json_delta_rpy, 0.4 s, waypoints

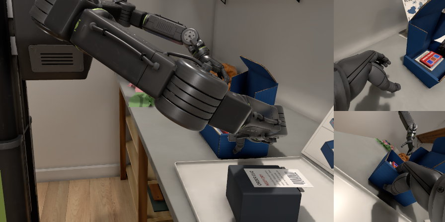R 498 -104 29, 2 38 -93, 3 92 38, 6, tips 13 32 104, 17 50 105, 4 51 104, -11 51 102, -24 57 92. L 546 219 138, -18 -47 -86, -96 26 6, 59, tips 13 -3 104, 18 -75 105, 4 -75 105, -11 -76 102, -23 -77 91. Base. Camera 120 -913 390, 21 94 -28, 98 -21 3

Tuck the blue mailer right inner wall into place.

{"right": {"position": {"x": -1.4, "y": 0.7, "z": -11.7}, "rotation": {"roll": 0.7, "pitch": 0.8, "yaw": 0.0}, "grip": 0.00, "thumb": {"thumb_x": 0.8, "thumb_y": 9.4, "thumb_z": -2.7}, "index": {"index_x": -0.7, "index_y": -6.9, "index_z": -1.8}, "middle": {"middle_x": 0.0, "middle_y": -1.1, "middle_z": -0.4}, "ring": {"ring_x": 0.1, "ring_y": -1.2, "ring_z": -0.4}, "little": {"little_x": 0.0, "little_y": -1.7, "little_z": 0.0}}, "left": {"position": {"x": 57.9, "y": -63.0, "z": -9.0}, "rotation": {"roll": -23.0, "pitch": 9.5, "yaw": 4.2}, "grip": 0.75, "thumb": {"thumb_x": 0.1, "thumb_y": 0.8, "thumb_z": -0.2}, "index": {"index_x": 0.0, "index_y": -0.5, "index_z": 0.0}, "middle": {"middle_x": 0.2, "middle_y": -0.3, "middle_z": 0.0}, "ring": {"ring_x": 0.0, "ring_y": 0.2, "ring_z": 0.0}, "little": {"little_x": -0.2, "little_y": 0.0, "little_z": 0.1}}, "base": {"forward": -0.1, "left": 0.1, "turn_left": 0.0}}
